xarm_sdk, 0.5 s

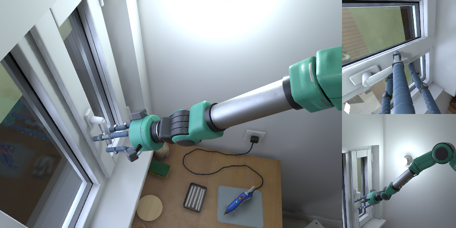R 802 652 1255, 63 62 -47, 6 -64 -76, 58. Camera 286 703 1965, 54 -31 -78, -53 -84 -3
arm.set_servo_cartesian([801.7, 651.6, 1254.7, -121.6, -26.2, -30.1])
arm.set_gripper_position(386)

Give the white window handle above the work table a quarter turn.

arm.set_servo_cartesian([803.0, 650.7, 1254.9, -121.6, -26.0, -30.1])
arm.set_gripper_position(0)
